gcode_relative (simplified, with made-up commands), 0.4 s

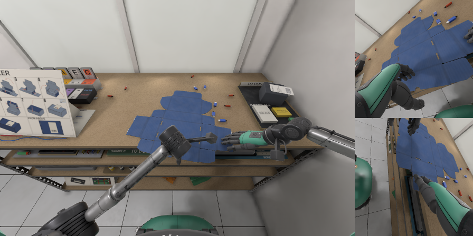R 377 -286 833, -14 -17 -98, 63 74 -22, 30, tips 56 104 75, 27 144 97, 4 154 101, -18 145 97, -40 123 85. L 371 2 865, -12 -2 -99, -98 -14 12, 70, tips 15 -4 125, 21 -90 125, 4 -89 126, -12 -90 122, -28 -91 108. Base. Head 0 42. Camera 120 0 1335, 68 0 -73, 0 -100 0

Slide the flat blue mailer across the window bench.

T1 G91 G1 X0.3 Y0.1 Z0.1 A0.0 B0.0 C0.0 S15.1
T1 M100 (middle) 1.2 -1.4 0.5
T2 G91 G1 X65.6 Y18.9 Z-8.2 A0.3 B-2.1 C-14.9 S70.4
